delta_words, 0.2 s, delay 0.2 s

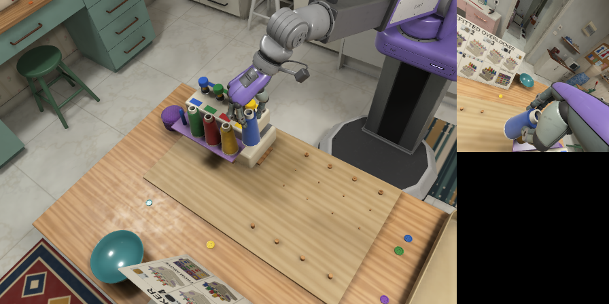R -27 677 574, 0 100 0, -90 0 -43, 28, tips 15 23 122, 24 65 123, 6 67 123, -8 29 64, -17 31 56. Base. Camera 1037, -9 81 58, 99 11 0

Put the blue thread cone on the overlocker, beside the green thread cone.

R left 77 up 37 away 60 tipaway 0 close 15t502524492i498489497m500488496r500500499l501499501 B500500500
